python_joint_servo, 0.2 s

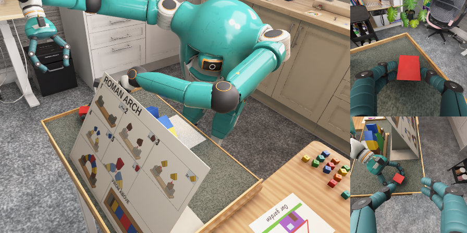R joints 98 79 -47 72 119 -87 36, 609 -299 227, 16 57 -81, 96 -27 0, 53, tips 0 -36 145, 12 34 147, -12 35 147. L joints 105 23 -78 87 -140 50 -33, 572 -215 50, 52 -56 -64, -73 -68 0, 47, tips 0 33 145, 12 -32 146, -12 -32 146. Torso joints 377. Base. Camera 995 424 648, -65 -41 -64, -58 81 8
right.servo_j([1.706, 1.378, -0.827, 1.252, 2.068, -1.523, 0.632])
right.gripper.move(0.053)
right.move_thumb(0.000, -0.036, 0.145)
right.move_index(0.012, 0.034, 0.147)
right.move_middle(-0.012, 0.035, 0.147)
left.servo_j([1.840, 0.397, -1.359, 1.515, -2.448, 0.871, -0.584])
left.gripper.move(0.047)
left.move_thumb(0.000, 0.033, 0.145)
left.move_index(0.012, -0.032, 0.146)
left.move_middle(-0.012, -0.032, 0.146)
torso.move(0.377)
base.move(0.000, 0.000, 0.000)

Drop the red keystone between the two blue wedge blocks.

right.gripper.move(0.054)
right.move_index(0.012, 0.035, 0.147)
left.servo_j([1.837, 0.395, -1.361, 1.512, -2.452, 0.868, -0.584])
left.gripper.move(0.040)
left.move_thumb(0.000, 0.029, 0.145)
left.move_index(0.012, -0.027, 0.146)
left.move_middle(-0.012, -0.027, 0.146)
